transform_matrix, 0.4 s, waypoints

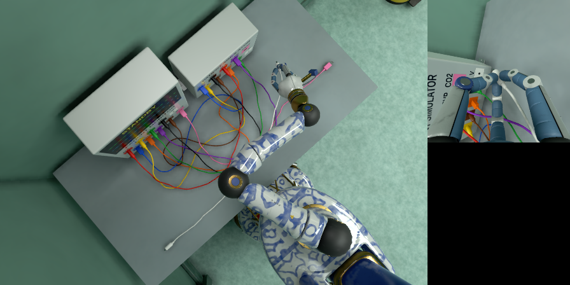R 564 -295 97, 74 -34 -58, -53 24 -81, 7, tips 0 -10 145, 12 3 145, -12 3 146. Base. Camera 454 125 1274, 6 -5 -100, -66 -75 0
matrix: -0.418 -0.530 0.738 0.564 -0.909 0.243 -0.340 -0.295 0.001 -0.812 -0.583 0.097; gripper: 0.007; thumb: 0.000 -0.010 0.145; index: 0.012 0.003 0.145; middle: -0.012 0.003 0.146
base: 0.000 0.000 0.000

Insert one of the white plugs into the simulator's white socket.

matrix: 0.000 -0.578 0.816 0.615 -1.000 0.007 0.005 -0.274 -0.009 -0.816 -0.578 0.086; gripper: 0.000; index: -0.002 0.001 0.138; middle: 0.002 0.001 0.139
